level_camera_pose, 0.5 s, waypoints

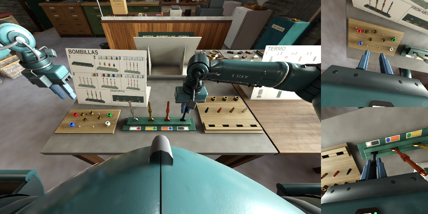R 113 378 299, 0 100 1, -100 0 -2, 15. L -377 302 315, -1 100 0, 100 1 0, 30. Base. Head 0 50. Camera 491, 0 77 64, 100 0 0
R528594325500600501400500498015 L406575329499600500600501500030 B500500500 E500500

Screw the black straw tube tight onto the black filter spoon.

R528594325500600500452500588008
